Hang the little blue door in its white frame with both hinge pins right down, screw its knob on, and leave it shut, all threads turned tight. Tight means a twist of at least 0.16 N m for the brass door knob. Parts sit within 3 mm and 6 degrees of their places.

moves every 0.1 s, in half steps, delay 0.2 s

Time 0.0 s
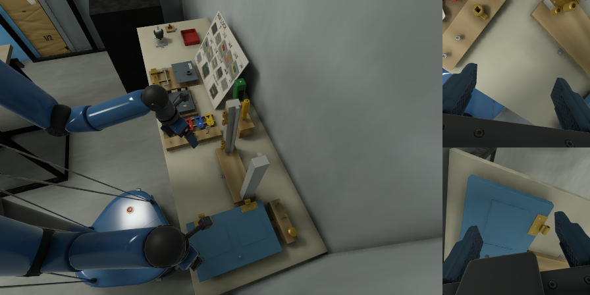C559 R478670267507600506425501566094e398635262 L470670362527596502574481435094e377633354

hold
B500504495
B499514482
B498527466
B497538453
B497544445
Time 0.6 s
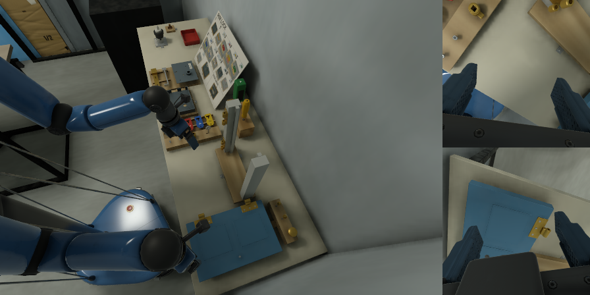C559 R475671266507600507427501569094e395635264 L471670360526596502571482432094e377633356

B497545444
B498541448
B498532458
B499520473
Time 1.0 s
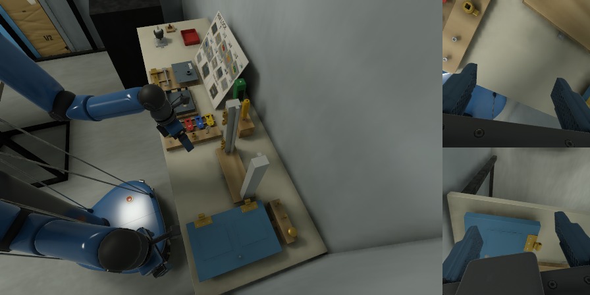C559 R456670265509600505440502580094e379635274 L467670359527596497559481421094e376633368

B500508489
hold
hold
hold
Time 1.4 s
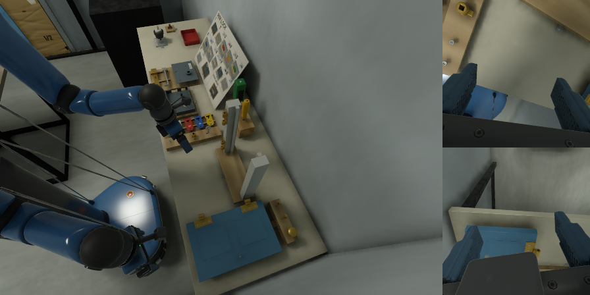C559 R450670265509600504445501584094e371635281 L468670358526596495553481418094e376633375

hold
hold
hold
hold
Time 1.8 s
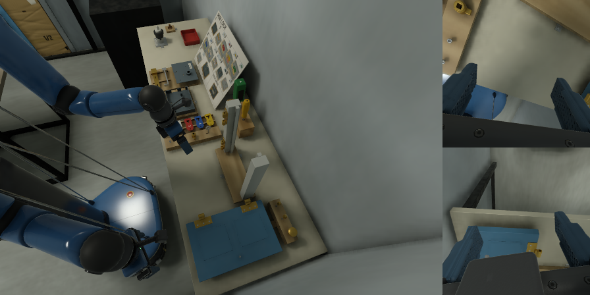C559 R450670264509600504445501584094e371635281 L468670358526596495553481417094e376633375

hold
hold
R520510502505486494460 L499492504490484505500
R541522508512470487460 L499484510479466508500
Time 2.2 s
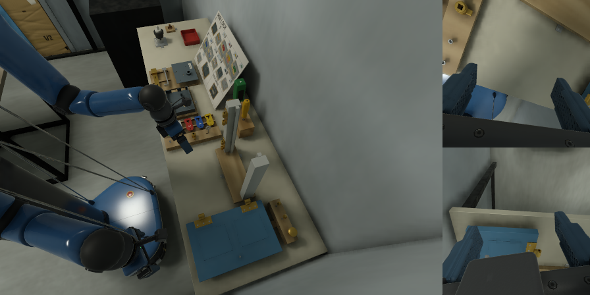C559 R450670265509600504445501584094e371635281 L468670358526596495553481418094e376633375

R554532512518460478460 L501478517471450511500
R561538513520454472460 L501474520464440516500
R560542515524450468465 L501468520458432519500
R554546518525448461500 L501464523456426522500
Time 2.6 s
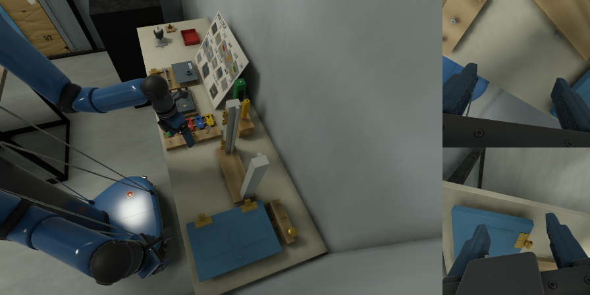C559 R460676266518597518427501568065e375635281 L468666360523596485576473441094e378633376

R543548521525450455500 L501460523454424526500
R533544523524454451500 L500458524454426529500
R523540522522462447500 L500456527455428532500
R516538518520468443500 L500454530453428533500
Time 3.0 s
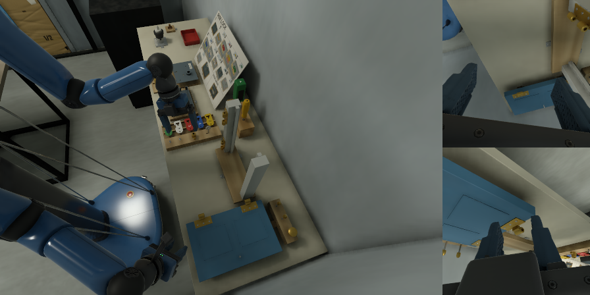C559 R471686271533583545408516537038e380636281 L468658365520591464598479501094e381632381

R508530512517474440500 L501452531453428536500
R500522506513480439500 L501452531452430537500
R496516496506490437500 L501450531452434540500
R491510486500498435500 L500450533451436542500
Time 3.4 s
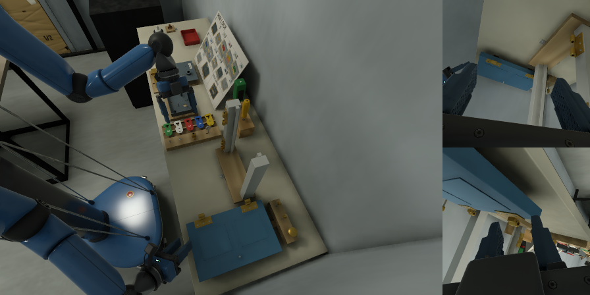C559 R474694274551555566417552521038e382636280 L468647372523580445582514555094e383631386

R491504478492506435500 L499448537451438544500
R493502472485514437500 L497446538448440547500
R495504470478520439500 L499444540447442549500
R496504472474524446500 L499444543447446552500
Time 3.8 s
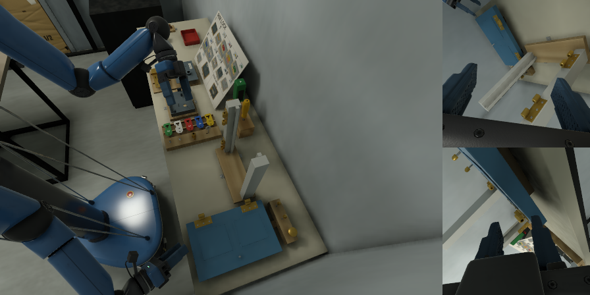C559 R472696271572526565452586519038e384636280 L468636380530565430536560571094e383630392

R500506476474526457500 L497442544444450555500
R504508484477524466500 L495442544443452556500
R504508490482518475500 L495440547444454557500
R501506496488512486500 L495440550441458557500
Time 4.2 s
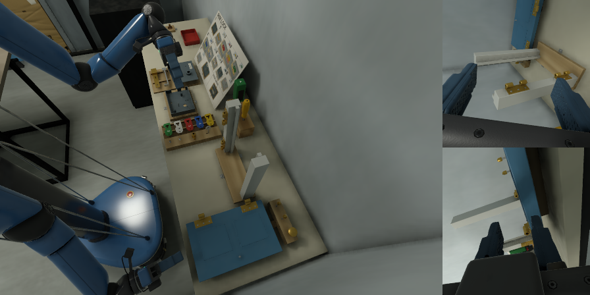C559 R472697265588505547490599507038e385636280 L467623390539547421480588542094e383629397

R501504499494506495500 L493440548440462559500
L493442548441466557500
L495448544448472547500
L494458536456478539500
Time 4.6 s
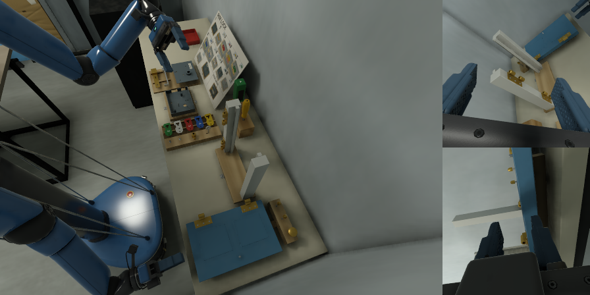C559 R472698264592500540500600500038e386636278 L466610401547530417436576490094e383628403

L495472526469484528500
L496482516480490519500
L499490507
L501496501497498503500
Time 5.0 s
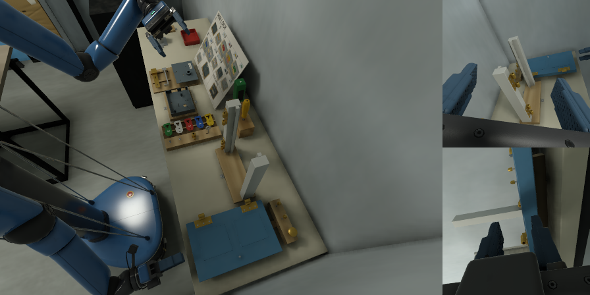C559 R472698264592500540500600500038e386636278 L465602408554519418422549460094e382627407

hold
hold
R507508507
R518518513500502500500
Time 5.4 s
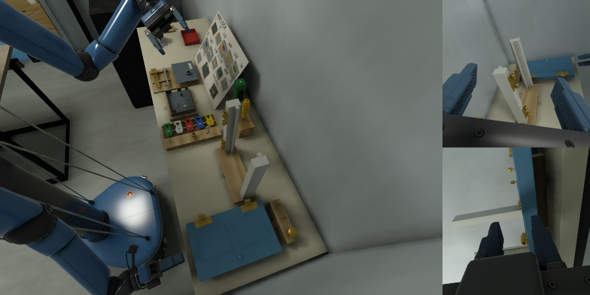C559 R472698264592500540500600500038e386636278 L465601408554518418422546458094e382627407

R526520516
R529518516
R533510514
R533504514
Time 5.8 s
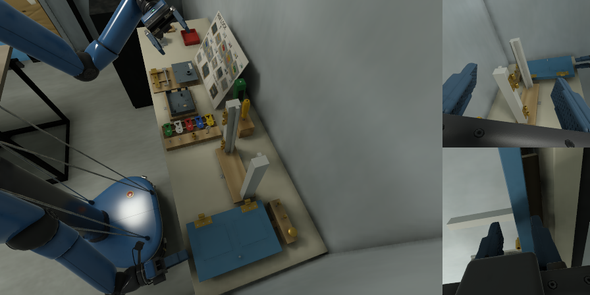C559 R477702267592500539500600500038e389636275 L465601408554518418422546458094e382627407

R532500516
R530500514
R532498513
R530498512
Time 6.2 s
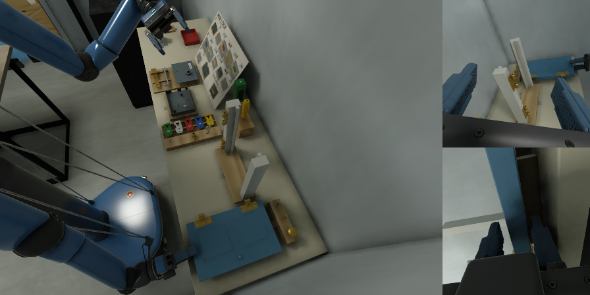C559 R484703270592500539500600500038e394636272 L465601408554518418422546458094e382627407

R523500508
R513500507
R506500503
hold
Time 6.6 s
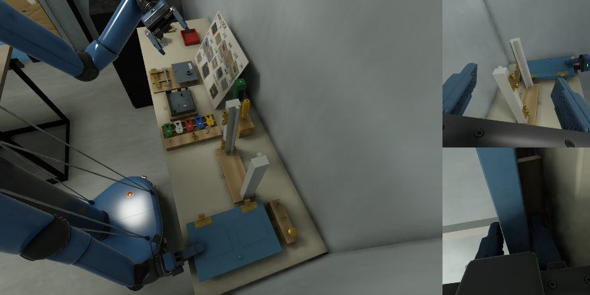C559 R490703272592500539500600500038e399635270 L465601408554518418422546458094e382627407

hold
R499500501500500500462
hold
R500500500
hold
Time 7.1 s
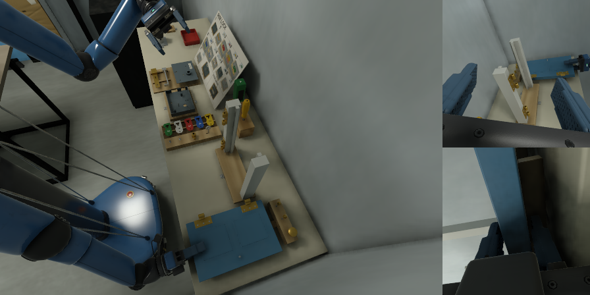C559 R490703273592500539500600500038e399635270 L465601408554518418422546458094e382627407

hold
hold
L497498500
R500496500
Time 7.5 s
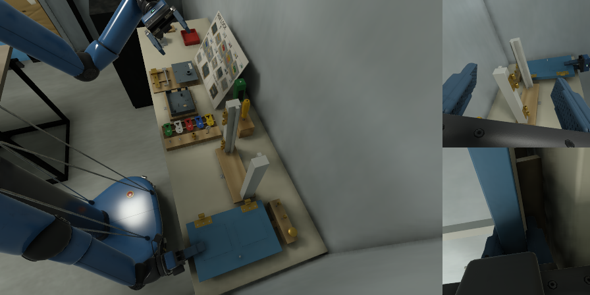C559 R490703273592500539500600500026e399635270 L465601408554518418422546458094e382627407

hold
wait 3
R500496500
R500494500
hold
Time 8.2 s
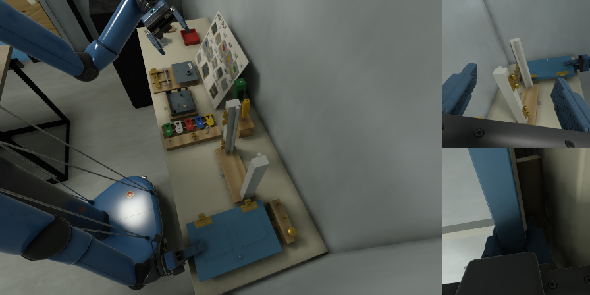C559 R490703273592500539500600500026e399635270 L465601408554518418422546458094e382627407

R500496500501500499500
hold
hold
R500486500
R500472500
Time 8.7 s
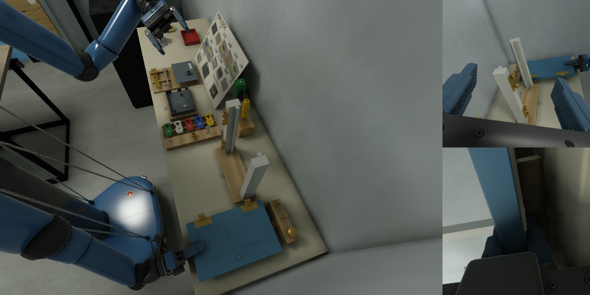C559 R491703273592501539499600500026e398635271 L465601408554518418422546458094e382627407

R500458500503500494500
R499444499504500490500
R503426494506498484500
R507412490508498477500
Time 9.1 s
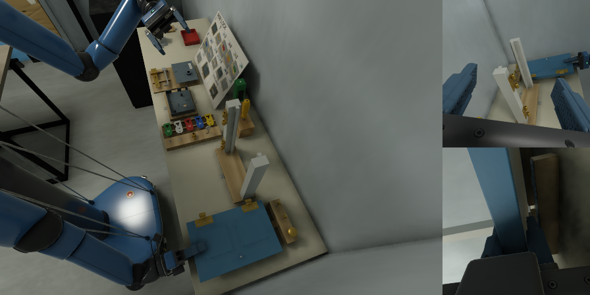C559 R491698273592503539497600500027e392636275 L465601408554518418422546458094e382627407

R512402484509498473500
R513398482510496471500
R513392480512494470500
R509390481513492471500
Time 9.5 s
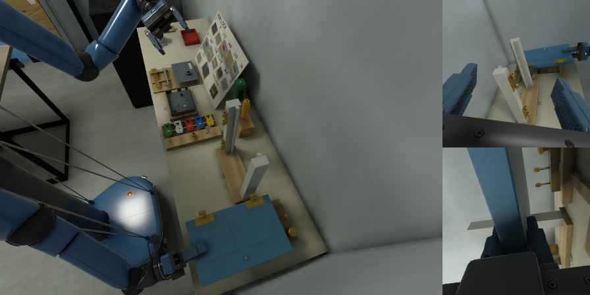C559 R493679270591490541509599504027e385636278 L465601408554518418422546458094e382627407

R507390487513490471500
R503394497512486473500
R498402511510480477500
R493412526509476481500
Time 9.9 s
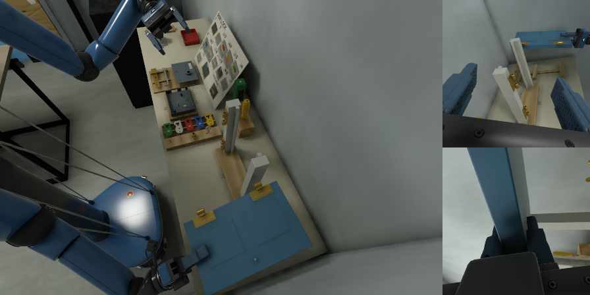C559 R495656267584470546526595514028e386636278 L465601408554518418422546458094e382627407

R486428544506472484500
R484444559505470488500
R480458566503468494500
R477466572501468496500
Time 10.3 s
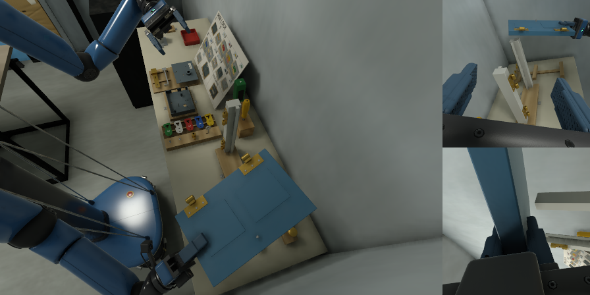C559 R494640274570461560531592524028e387636277 L465601408554518418422546458094e382627407

R475472575500468497500
R473476573501468499500
R473476570501466499500
R472474569500466497500
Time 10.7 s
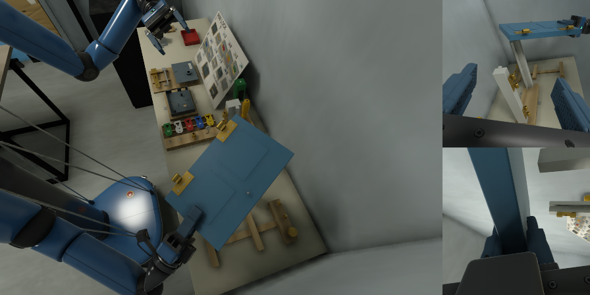C559 R489634290552463577523593528028e387636277 L465601408554518418422546458094e382627407

R470470568499468499500
R470468568500468500500
R470468565501468499500
R469468564501468499500
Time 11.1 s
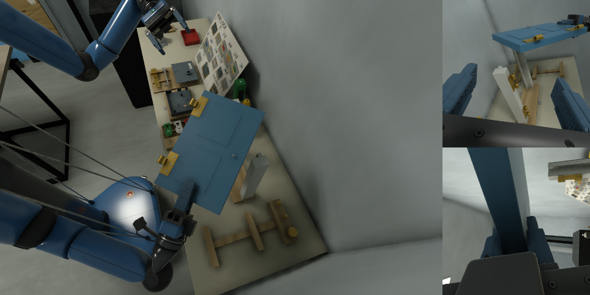C559 R483629306530468590513595529028e389636276 L465601408554518418422546458094e382627407

R467466562501468499500
R467468559500468500500
R471472552501474501500
R476478543503480500500
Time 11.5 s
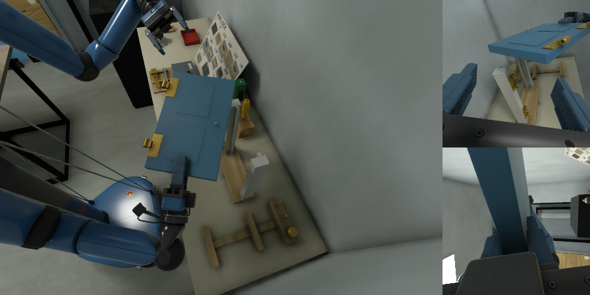C559 R476622320506472596505596527028e393636276 L465601408554518418422546458094e382627407

R484482529503486500500
R489488517504490501500
R493492507
hold
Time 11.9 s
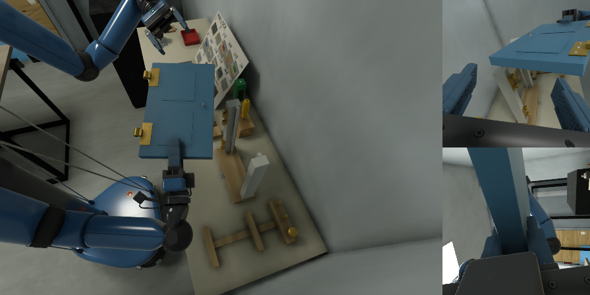C559 R471619329491476597500597524028e396636276 L465601409554518418422546458094e382627407

R499494499508500500500
hold
R500496500508500500500
hold
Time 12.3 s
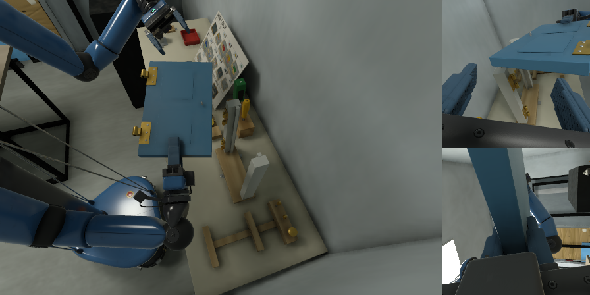C559 R471619329490475596500597525028e397636277 L465601408554518418422546458094e382627407

R497494500508500500500
hold
hold
hold
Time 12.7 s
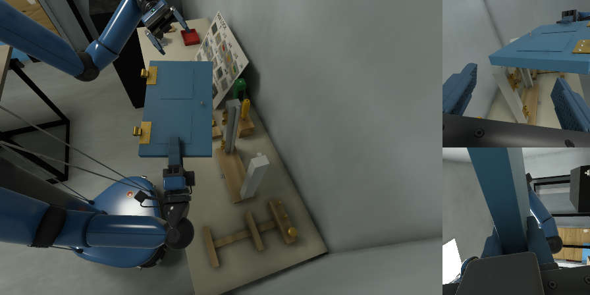C559 R471619329490474596500596527028e397636277 L465601408554518418422546458094e382627407

hold
R499494499508500500500
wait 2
B500500501
B504496510
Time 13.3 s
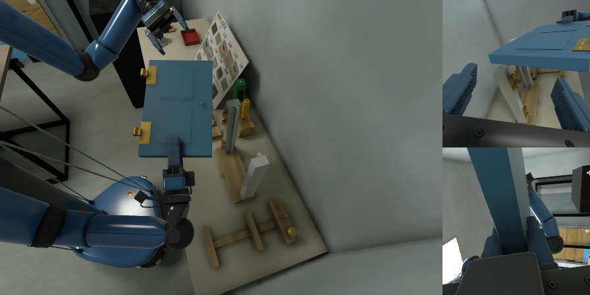C559 R471619329490473596500596528028e397636277 L465601408554518418422546458094e382627407

R497494500 B511490526
B518484543
B523479554
B525477559
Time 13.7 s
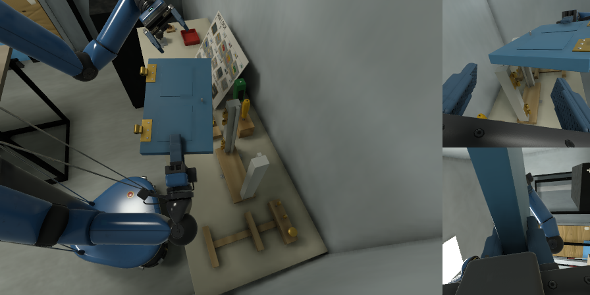C559 R472618333486473595499596527028e401636277 L463600412558518420423546455094e381627407

B525478558
B522481552
B516485539
B508492522
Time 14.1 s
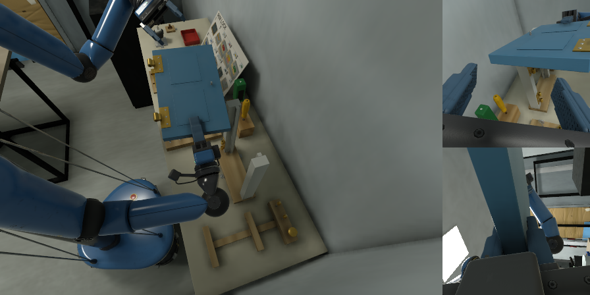C559 R483619348470473591494596527028e421636281 L461601424570518431432546442094e379627406

hold
hold
hold
hold
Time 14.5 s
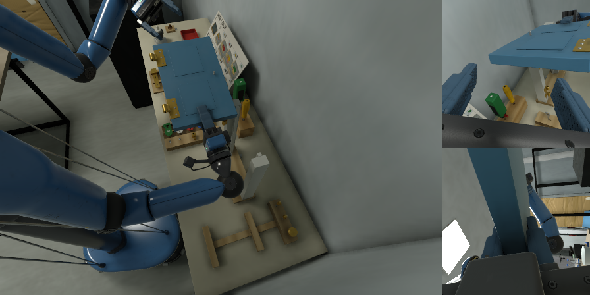C559 R486619357463473589492596526028e430636285 L458601431576518437437545437094e378627405

hold
hold
L500500500
hold
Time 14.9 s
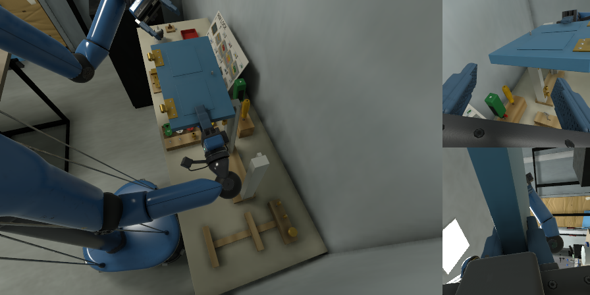C559 R485619356463473589492596526028e430636284 L457601430576518437437546437094e378627405

hold
hold
R499496499 L504500493512506487460
L509504487526514472460
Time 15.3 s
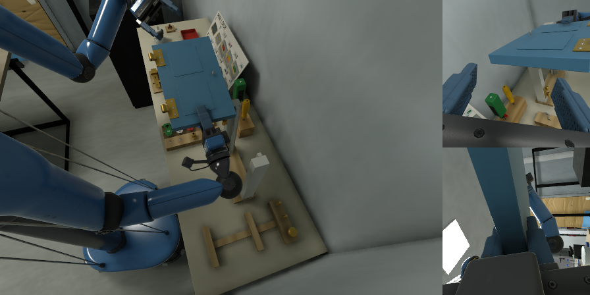C559 R486619356463473589492596526028e430636284 L458601430576518437437546437094e378627405

L513506482537522460460
L516508480545526452500
L516508477550528448466
L515510475553530446500
